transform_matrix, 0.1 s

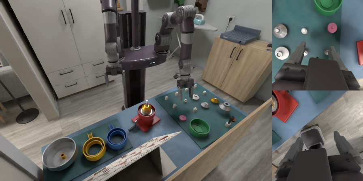R 310 -244 211, 14 -3 -99, -21 -98 0, 94. L 470 191 112, 41 0 -91, 1 -100 1, 70. Base. Camera 1025 -316 740, -74 21 -64, 29 96 -1
right matrix: 0.968 -0.208 0.141 0.310 -0.206 -0.978 -0.030 -0.244 0.144 0.001 -0.990 0.211; gripper: 0.094
left matrix: 0.911 0.006 0.411 0.470 0.008 -1.000 -0.003 0.191 0.411 0.006 -0.911 0.112; gripper: 0.070
base: 0.000 0.000 0.000

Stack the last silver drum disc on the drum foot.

right matrix: 0.968 -0.208 0.141 0.310 -0.206 -0.978 -0.032 -0.244 0.144 0.002 -0.990 0.211
left matrix: 0.903 0.137 0.407 0.483 0.124 -0.991 0.058 0.249 0.411 -0.002 -0.911 0.102
